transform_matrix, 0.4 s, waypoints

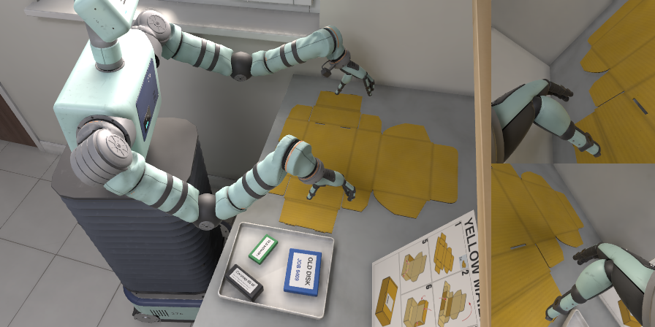R 565 -173 83, -2 -1 -100, 100 6 -2, 81, tips 13 -10 103, 18 89 104, 3 90 105. L 668 228 81, -2 0 -100, -100 4 2, 81, tips 13 10 103, 18 -89 104, 3 -89 105. Base. Camera 470 -800 952, -11 64 -76, 99 6 -9
right matrix: -0.059 0.998 -0.018 0.565 0.998 0.059 -0.009 -0.173 -0.008 -0.018 -1.000 0.083; gripper: 0.081; thumb: 0.013 -0.010 0.103; index: 0.018 0.089 0.104; middle: 0.003 0.090 0.105
left matrix: -0.038 -0.999 -0.021 0.668 -0.999 0.038 -0.001 0.228 0.002 0.020 -1.000 0.081; gripper: 0.081; thumb: 0.013 0.010 0.103; index: 0.018 -0.089 0.104; middle: 0.003 -0.089 0.105
base: 0.000 0.000 0.000

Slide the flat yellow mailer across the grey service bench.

right matrix: -0.052 0.998 -0.019 0.564 0.999 0.052 -0.008 -0.178 -0.007 -0.019 -1.000 0.055
left matrix: -0.038 -0.999 -0.015 0.667 -0.999 0.038 -0.001 0.228 0.002 0.015 -1.000 0.055
